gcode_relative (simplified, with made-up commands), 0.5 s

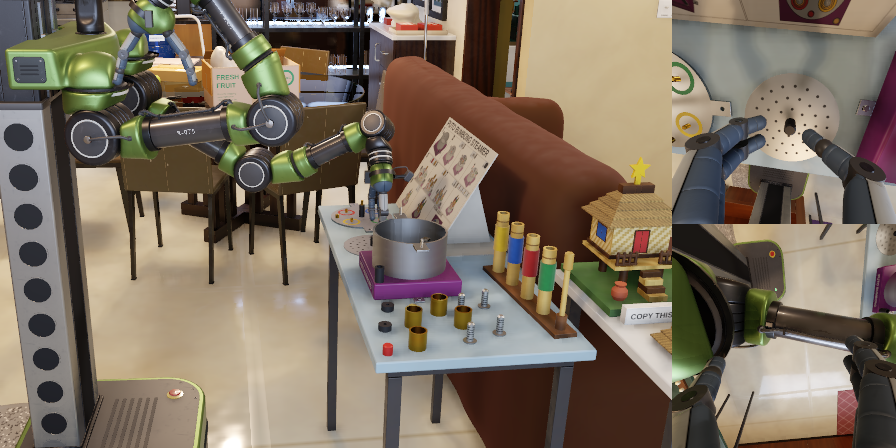R 208 -271 1241, 0 0 -100, 100 0 0, 126, tips 0 -75 145, 12 74 147, -12 74 147. L 713 7 833, 0 8 -100, 6 -99 -8, 39, tips 0 29 145, 12 -27 147, -12 -27 147. Base. Camera 417 -1854 1501, 9 94 -34, 100 -9 1

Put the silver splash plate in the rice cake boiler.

T1 G91 G1 X-0.1 Y-0.4 Z-0.1
T1 M100 (thumb) 0.0 -0.9 -0.7
T2 G91 G1 X-4.5 Y-11.0 Z-3.0 A0.0 B0.1 C-1.7 S39.2
